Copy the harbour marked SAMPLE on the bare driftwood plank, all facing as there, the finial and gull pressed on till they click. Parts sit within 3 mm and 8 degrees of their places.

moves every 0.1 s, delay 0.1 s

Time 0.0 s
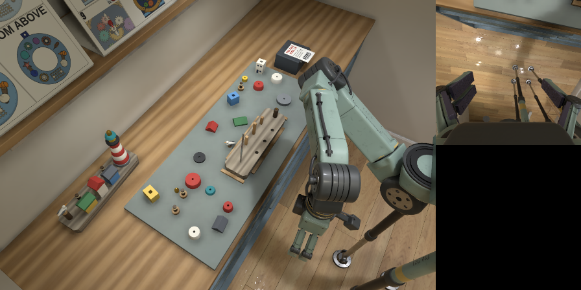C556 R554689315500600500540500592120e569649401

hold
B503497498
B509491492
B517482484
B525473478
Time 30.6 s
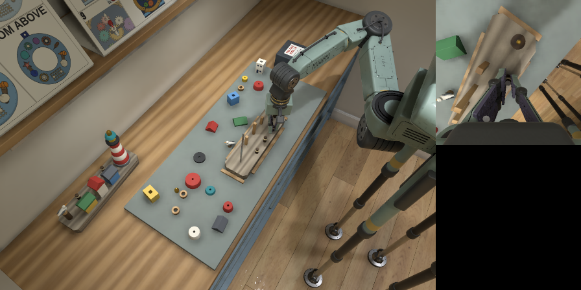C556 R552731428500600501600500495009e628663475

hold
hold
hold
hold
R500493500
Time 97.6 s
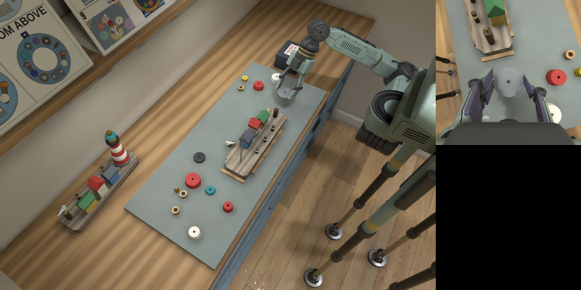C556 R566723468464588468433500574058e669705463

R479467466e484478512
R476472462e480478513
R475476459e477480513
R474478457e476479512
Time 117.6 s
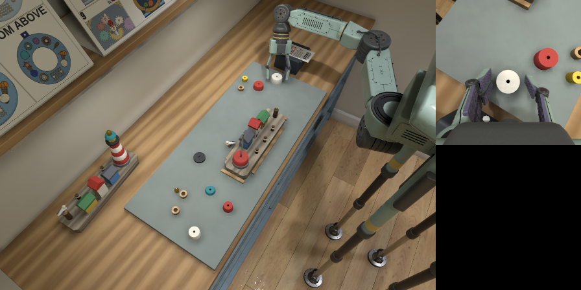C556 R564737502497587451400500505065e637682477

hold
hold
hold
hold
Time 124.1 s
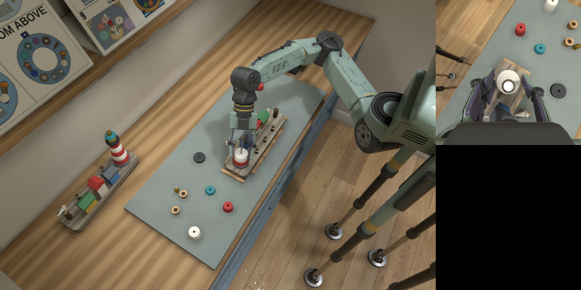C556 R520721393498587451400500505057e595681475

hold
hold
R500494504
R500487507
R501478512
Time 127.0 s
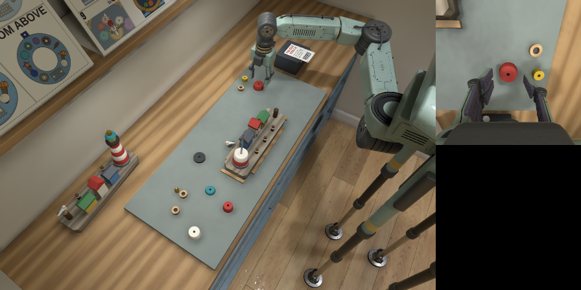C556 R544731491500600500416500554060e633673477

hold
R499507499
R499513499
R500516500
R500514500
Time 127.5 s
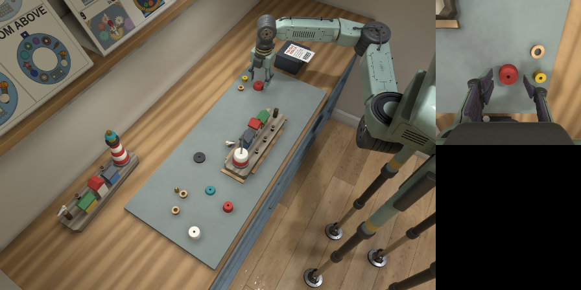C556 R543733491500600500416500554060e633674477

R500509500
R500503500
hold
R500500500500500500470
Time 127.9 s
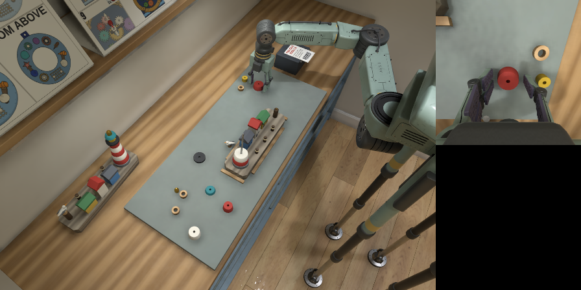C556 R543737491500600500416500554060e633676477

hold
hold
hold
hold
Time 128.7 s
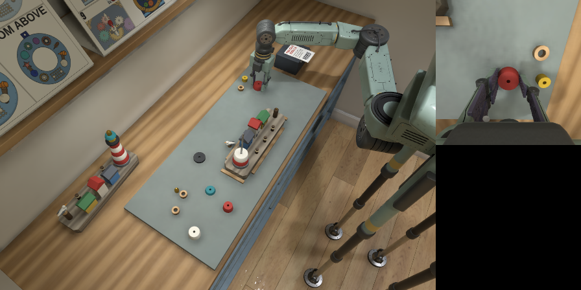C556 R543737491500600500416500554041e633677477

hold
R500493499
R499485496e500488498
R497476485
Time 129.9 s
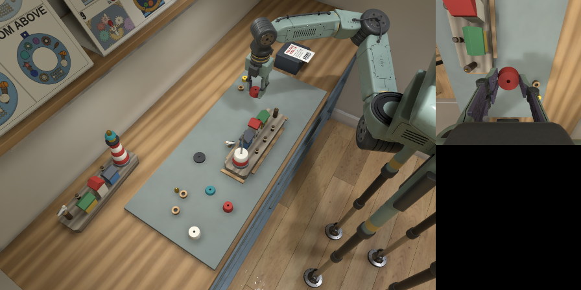C556 R535713457500600501416499554041e625661474

R488475451e476480492
R488475451e471491495
R488476451e467498496
R489477453e468492492
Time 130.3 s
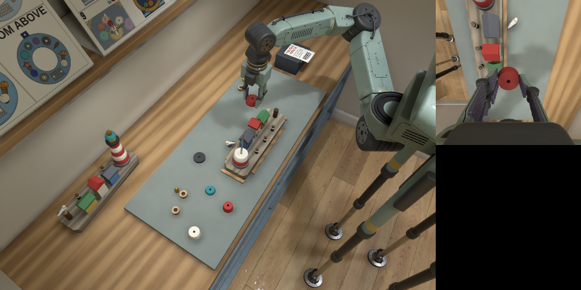C556 R530702436500600501416500554041e614654472

R488476452e467486488
R488476453e463493488
R489477453e462494486
R488477453e464489482
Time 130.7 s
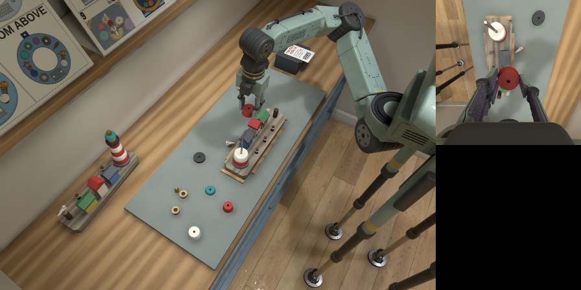C556 R525692415500600500416500554041e599650467

R489478452e460495481
R490487459e465499483
R492497470
R496506482
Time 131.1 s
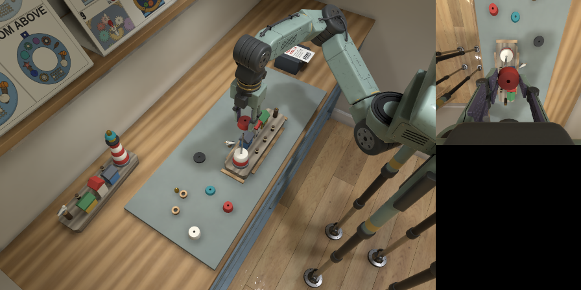C556 R521685396500600501416500554041e583648459

R499511493
R500509499
hold
hold
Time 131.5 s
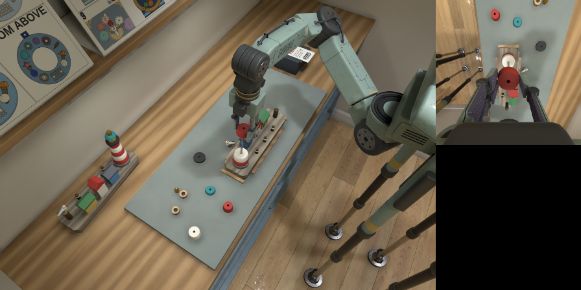C556 R520688393500600500416500554041e579648458

hold
R499501501
R499503501
R500504500
R500504500
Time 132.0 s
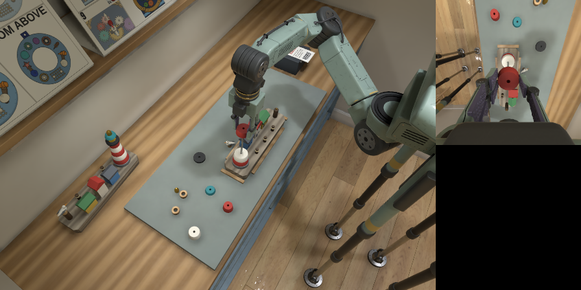C556 R520688393500600500416500554041e579649458

R500504500
R500504500
R500504500
R500505500
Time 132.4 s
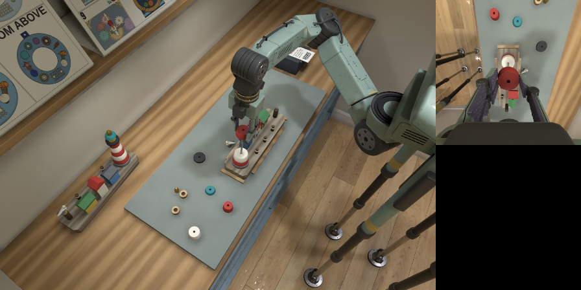C556 R520690393500600500416500554041e579649458

R500504500
hold
hold
R500506500
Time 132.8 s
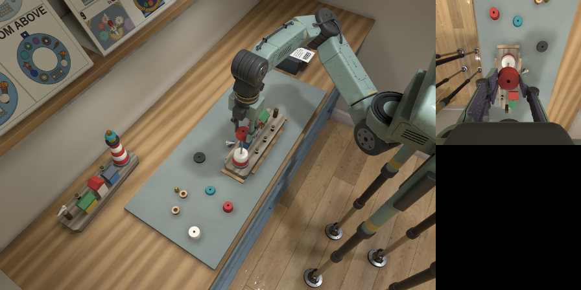C556 R520692393500600500416500554041e579650459

R500514500e501504502
R500523500e501507504
R500530500e500511506
R500533500e498514506
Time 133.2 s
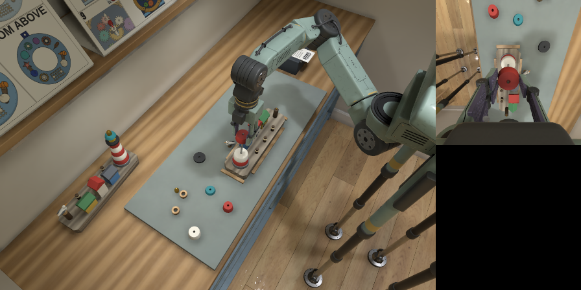C556 R520697393500600500416500554041e579652459

R500533500e498515506
R500530500e498513505
R500524500e499510504
R500516500
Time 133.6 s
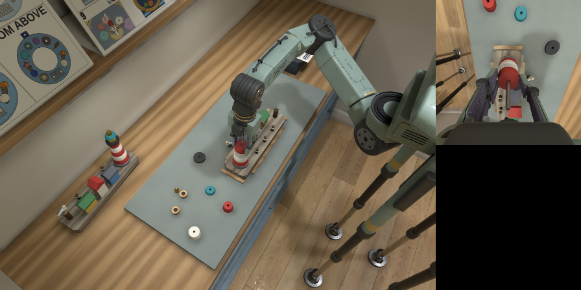C556 R520711393500600500416500554041e578658462

R500510500500500500510
hold
hold
hold
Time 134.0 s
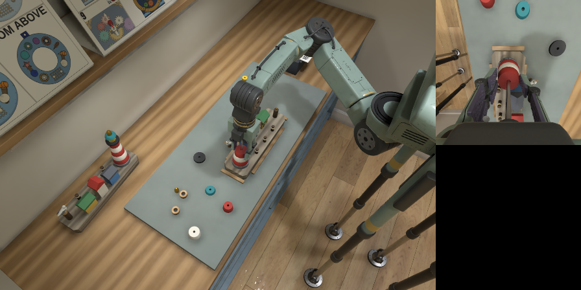C556 R520716393500600500416500554047e578660462

R500500500
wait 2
R500493500
R499486499
R495483491
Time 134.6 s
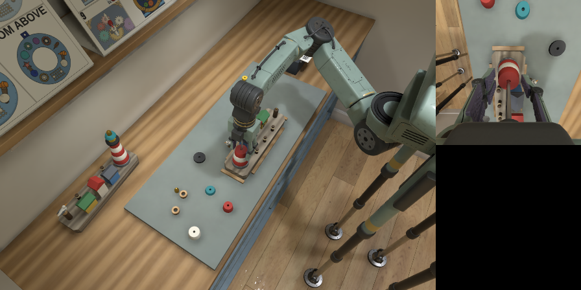C556 R520715393500600500416500554051e578660462

R488485481500502500504
R481494469500504500500e473490477
R475503459500505500500e461502471
R472510455500505500500e455515468
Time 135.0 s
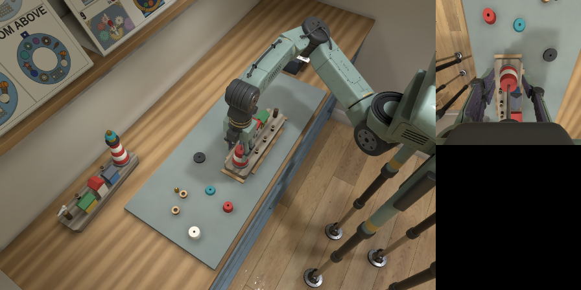C556 R515710385500600500418500557055e571656456

R471513453500506500500e458512464
R472513453500506501500e464506461
R473511454500506501500e469503460
R472512454499506501500e470506458
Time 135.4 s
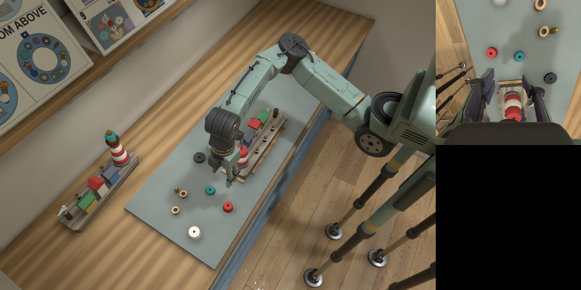C556 R503714365501600501423500563055e553660440

R472513455499506501500e473507457
R472513454500506501500e475509454
R472513455500506501500e479509453
R474518458499505501500e482512456
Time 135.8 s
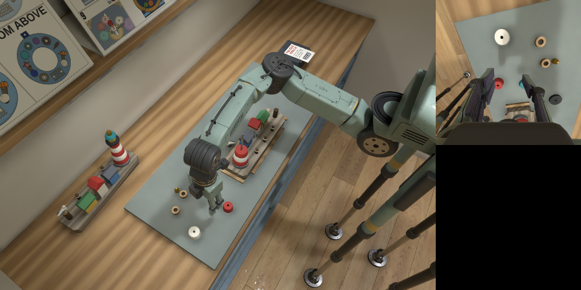C556 R492720346501600500429501570055e540663421

R478523465499504502500e486514463
R487521481
R495518493500501501500
R499510499
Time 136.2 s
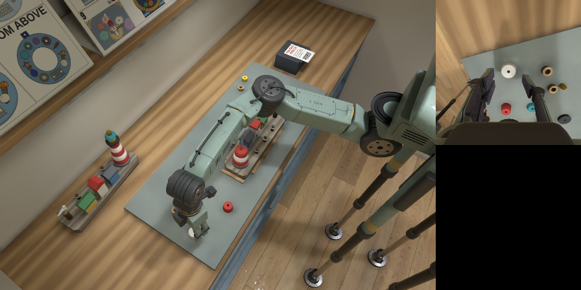C556 R483728331501600500433500574055e535669405

hold
hold
hold
R500504501
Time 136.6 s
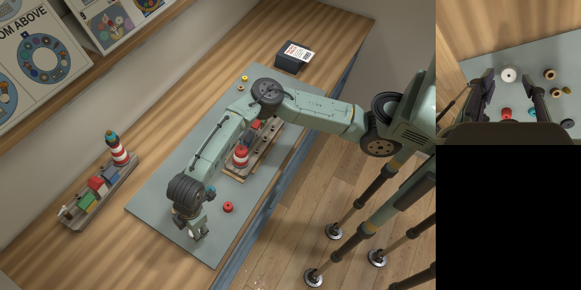C556 R483730331500600500433500574055e534670405

R500508501
R500513501
R500516500
R500515500
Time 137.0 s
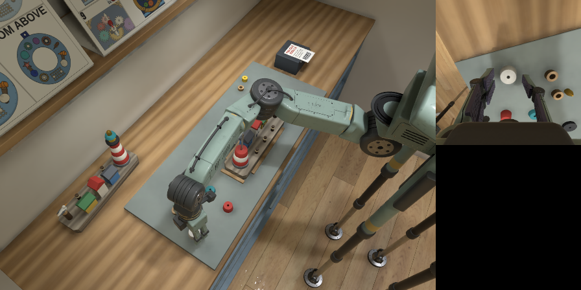C556 R483734331500600500433500574055e534672405

R500511500
hold
R500501500
R500500500500500500471
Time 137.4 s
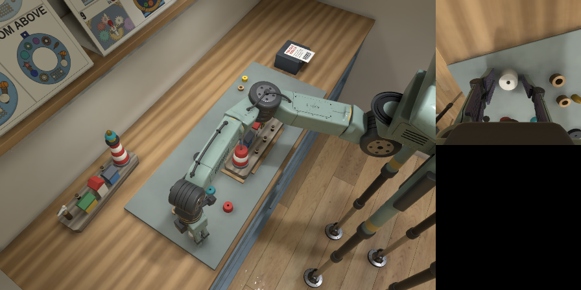C556 R483738331500600500433500574055e533674406

hold
hold
hold
hold
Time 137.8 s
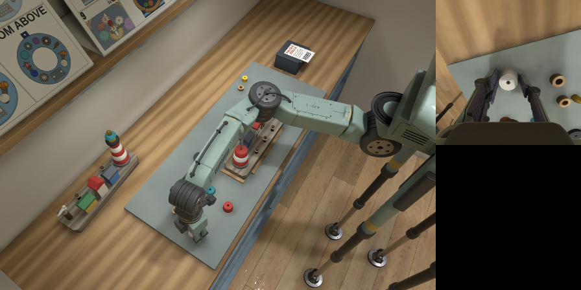C556 R483738331500600500433500574040e533674406

hold
hold
hold
hold
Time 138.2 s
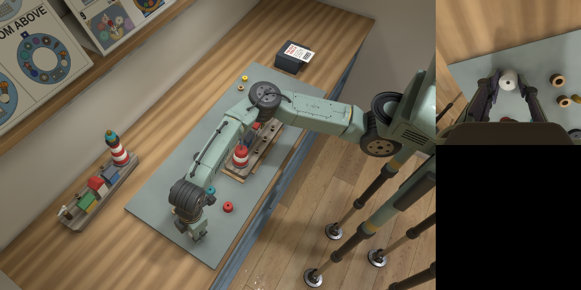C556 R483738331500600500433500574036e533674406

hold
R500492500e502493501
R501483502e503488502
R505471508e505484508
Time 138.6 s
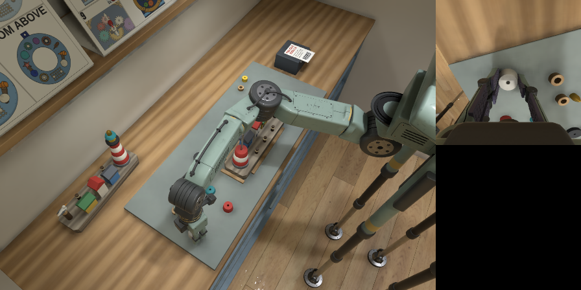C556 R483736331500600500433500574036e534673406

R510463516e509479517
R516460526
R520463533
R522467538
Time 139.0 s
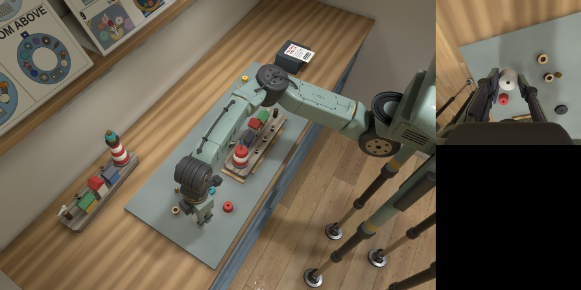C556 R488721340499600500433500574036e537665413

R524470540e523482538
R525471540e525482536
R525471541e527484535
R525472541e528487534
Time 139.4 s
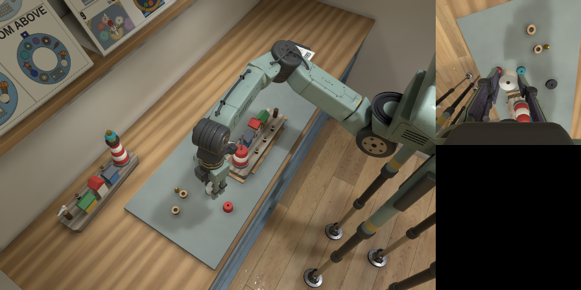C556 R498707357499600500433500574036e547657430

R525472541e529489532
R525471542e531490531
R524472541e531491527
R525472541e533492526
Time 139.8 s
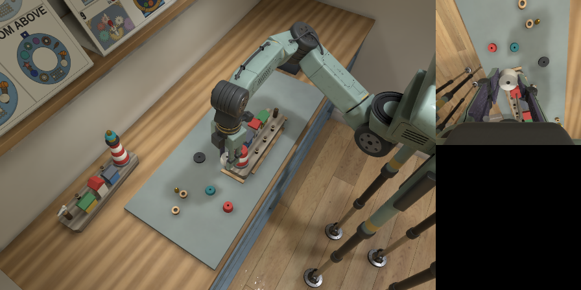C556 R509695375499600500433500574036e560652444

R524474540e533494524
R521482535e528498521
R517493528e522502517
R509505515
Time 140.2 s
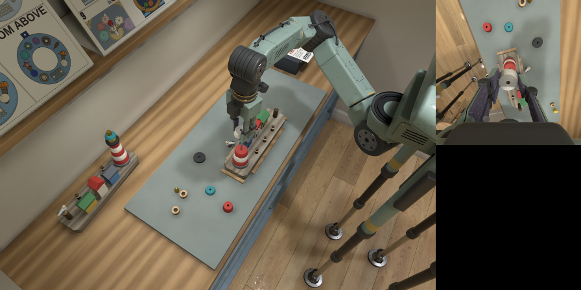C556 R519686390499600500433500574036e574650455

R503512506
R500509501
hold
R500500500
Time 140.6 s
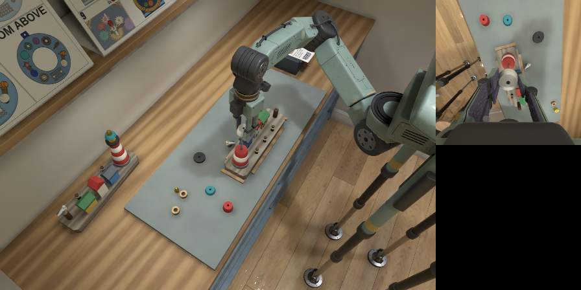C556 R520689393500600500433500574036e577652458

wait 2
R500502500
R499504500
R499505500
R500505500
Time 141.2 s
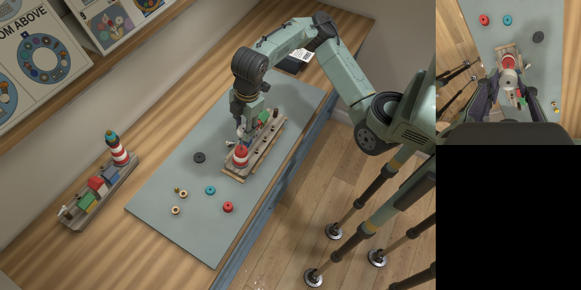C556 R520690393500600500433500574036e577653459

R500505500
R500504500
R500504500
R500504500
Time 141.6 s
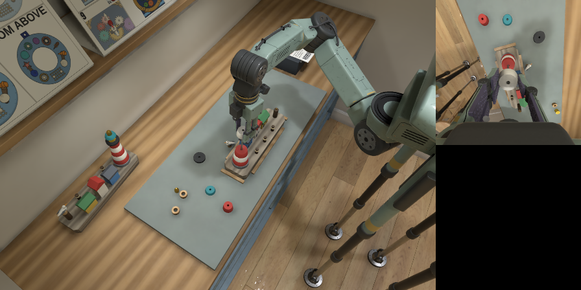C556 R520692393500600500433500574036e577654459

hold
hold
hold
R500507500
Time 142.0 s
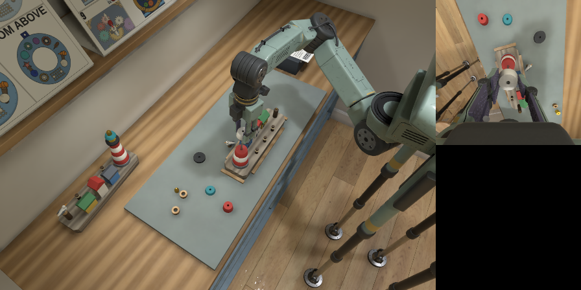C556 R520693393500600500433500574036e577654459

R500516500
R500526501e500509504
R500532500e501511505
R500533500e499514505
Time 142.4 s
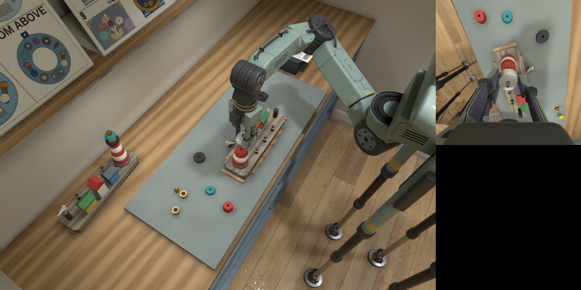C556 R520701393501600500433500574036e577657460

R500528500e499514505
R500519500e499509503
R500511501500500500510e500504501
R500505500
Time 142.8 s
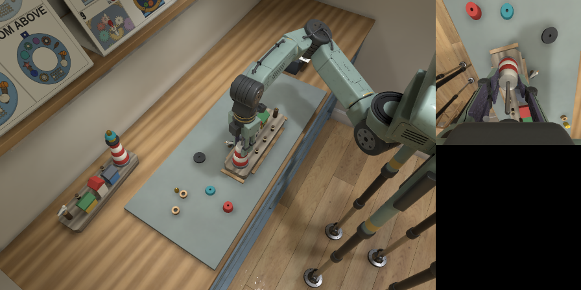C556 R520712393500600500433500574036e576662462

hold
hold
hold
hold
R500493500
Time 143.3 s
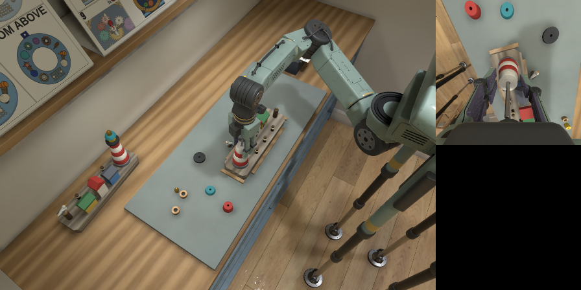C556 R520713393500600500433500574046e576662463

R499486500
R497481497500502500500
R493481493500506500500
R484492485500513500500
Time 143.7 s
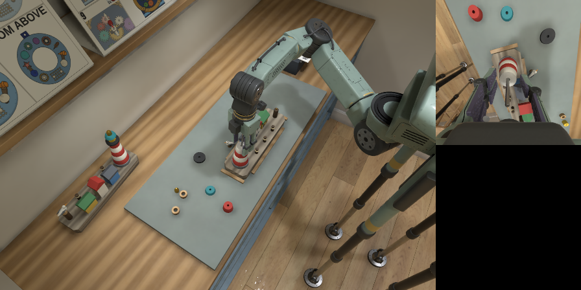C556 R519707393500600500434500575046e576660462

R477506476500520500503e477489479
R475516468500526500500e472492475
R477520463500529500500e468503475
R483522459500530501500e466512474
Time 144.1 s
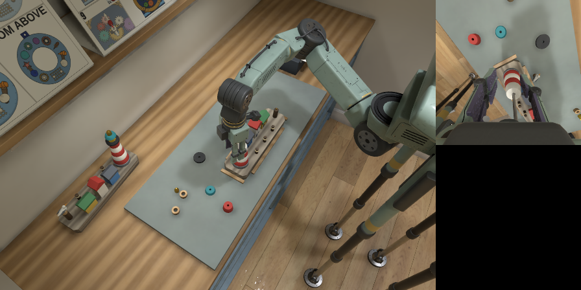C556 R511708383501600500456500590046e567656453

R490523457500530501500
R498522456500530501500
R504522457500529501500e478507476
R507525463499526501500e480517482
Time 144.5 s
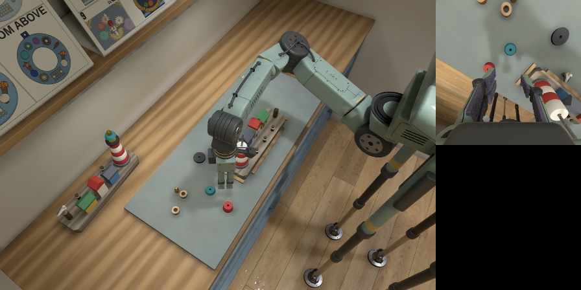C556 R506718365501600501500499600049e554659441

R507528471499521501500
R505524484499512500500
R502517494
R500508500500501500500
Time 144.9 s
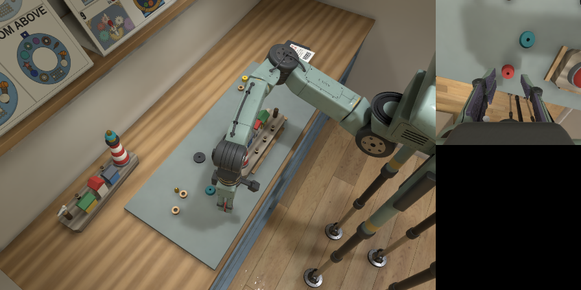C556 R509728353500600500530500595049e547665435

hold
hold
R501503500
R500508500
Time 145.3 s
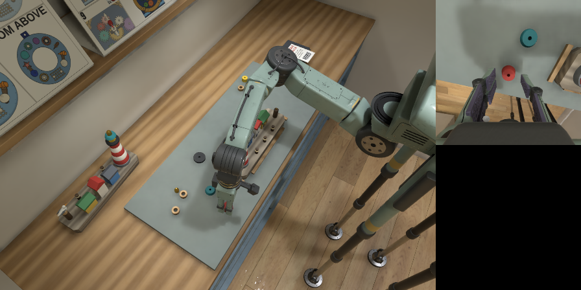C556 R509730353500600500531500595049e547666435

R500513501
R500516500
R500514500
R500509500
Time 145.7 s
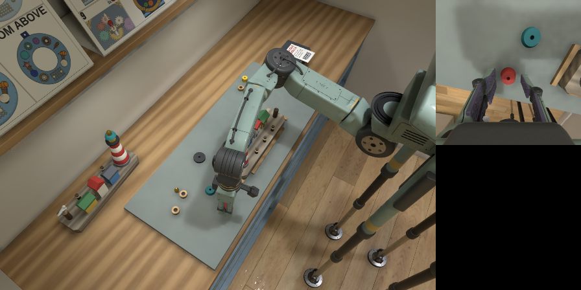C556 R509735353500600500531500595049e546669435

R500504500
R500501500
hold
R500500500500500500471
hold
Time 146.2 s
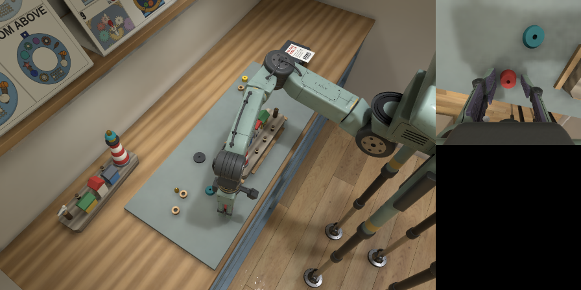C556 R509738353500600500531500595049e546670435

hold
hold
hold
hold
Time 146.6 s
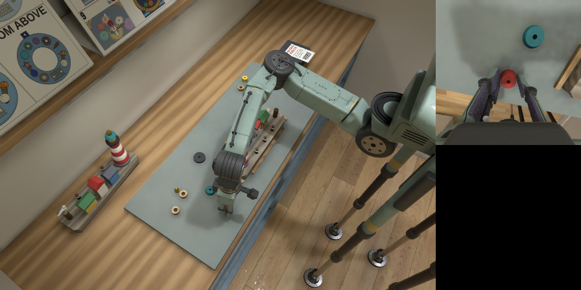C556 R509738353500600500531500595031e546670435

hold
hold
hold
hold
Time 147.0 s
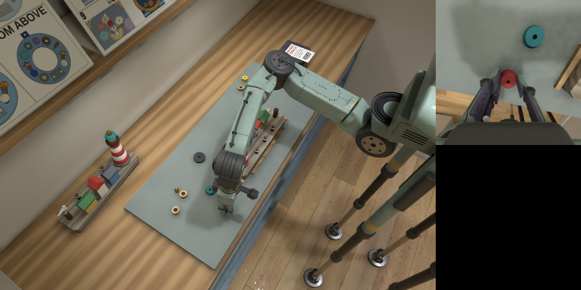C556 R509738353500600500531500595031e546670435

R500494500
R500485500e503490501
R500472502e505484501
R501462504500500500500e507481502
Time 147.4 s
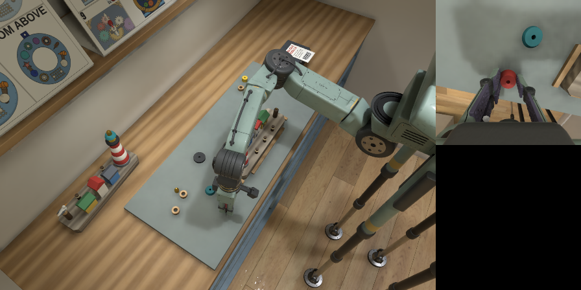C556 R509735353500600500531500595030e546668435

R502454506e509480503
R503451509e511478504
R504450515e515478508
R505453521e517481511
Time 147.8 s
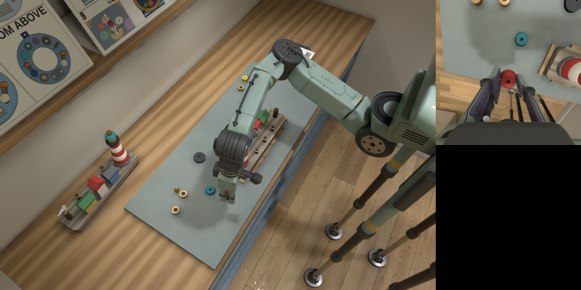C556 R510716355500600500531500595030e550659436

R508457528e521484516
R510461533e524486519
R511469538e525491522
R511473542e528494524
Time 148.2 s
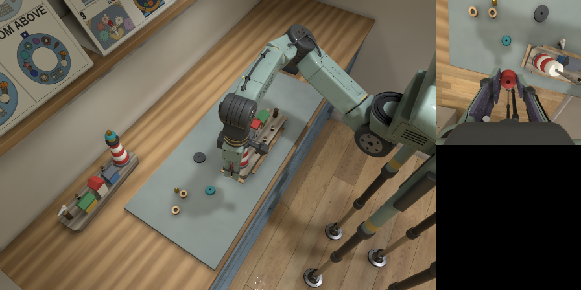C556 R513697367500600500531501595030e559652443

R512476544e529497525
R512479544e528499523
R510489536e523502519
R507499527
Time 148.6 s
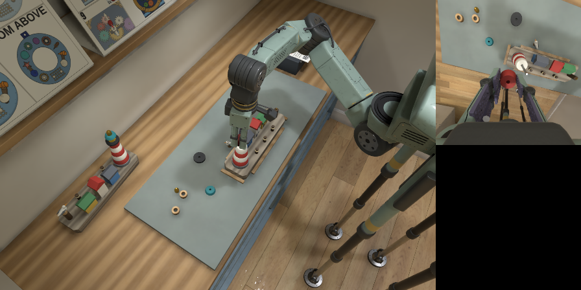C556 R518686385499600499530501595030e572651454

R504507516
R502511505
R500509501
hold
